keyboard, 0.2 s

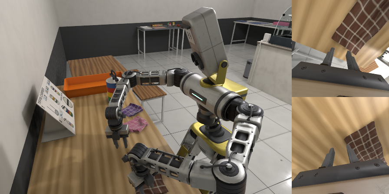R -132 691 738, 14 99 1, 99 -13 -8, 38. L 0 692 490, 13 99 6, 77 -14 62, 38. Base. Camera 760, 0 48 88, 100 0 0

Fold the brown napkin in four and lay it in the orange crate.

R> a4 r3 w1 e4 j3 z5 L> d9 r3 s1 k2 q5 j2 z5
